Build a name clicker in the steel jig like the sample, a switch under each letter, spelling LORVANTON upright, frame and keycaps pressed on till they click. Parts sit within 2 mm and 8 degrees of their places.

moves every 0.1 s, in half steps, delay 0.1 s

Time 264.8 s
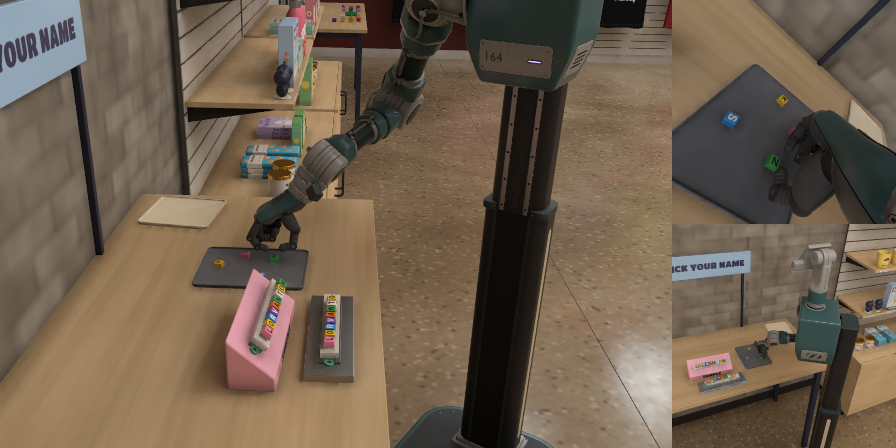C525 R469667578500600500400500498011t517529607i517566608m506544574r490540566l479539559e536604650

R500524490
R500528490
R500520494
R502510498
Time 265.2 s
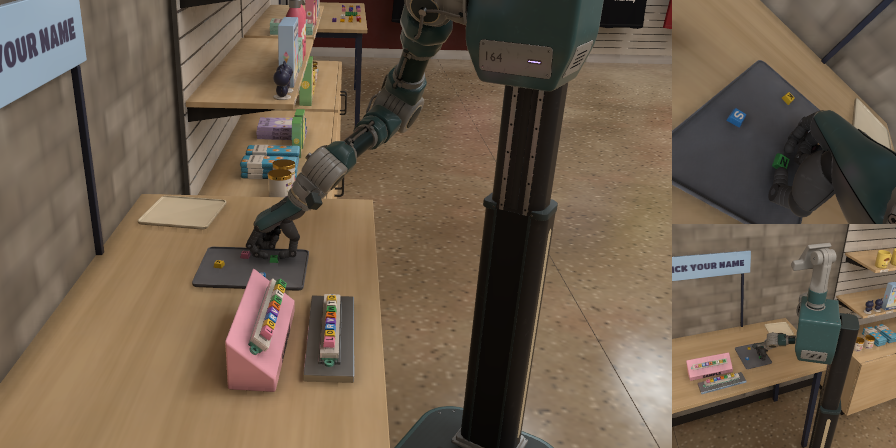C525 R469671577500600500400500498011t517529607i517566608m506544574r490540566l479539559e536606648

hold
hold
hold
R500500500500502500500t500503500i500497500
Rt501505500i501494500
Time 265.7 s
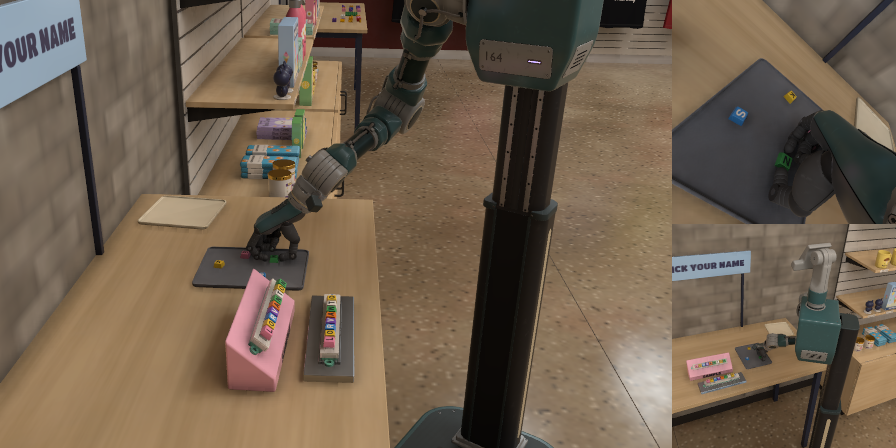C525 R469672577500600500400500498011t517529607i517566608m506544574r490540566l479539559e536606647

hold
Rt500503500i501494500
Rt500501498i501496497r500500499
Rt501510493i502488492m500500498r500500497l500500498
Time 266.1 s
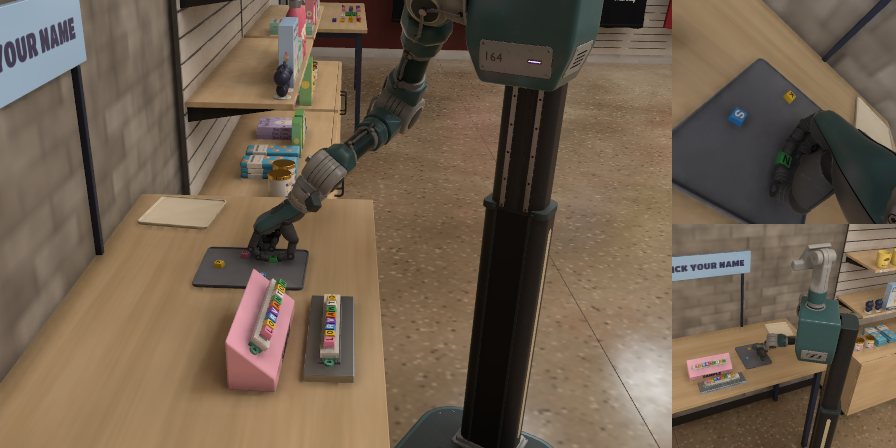C525 R469672577500600500400500499005t518532607i518561609m506544574r490540566l479539559e537606647

Rt502519488i504482487m500500497
Rt502521487i504480486m500500497r500500497l501500497
Rt502523487i505478486m500500497r500500497
R502496498t502523486m500500497r500500497l501501498
